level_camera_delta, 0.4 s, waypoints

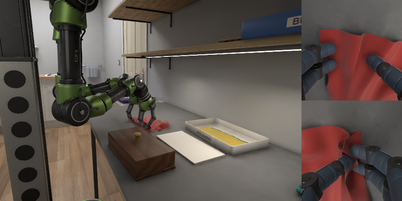R -17 325 934, -2 100 -1, -90 -2 -43, 0, tips 0 -4 144, 12 7 145, -12 6 147. L -84 330 1089, 0 100 -1, 90 1 44, 38, tips 0 27 145, 12 -28 147, -12 -27 147. Base. Camera 1147, 0 20 98, 100 -1 0

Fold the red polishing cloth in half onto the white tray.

R500500500t500522487i500484492m500480490 L500501500500500500485t500492500i500508500m500509500 B500500500
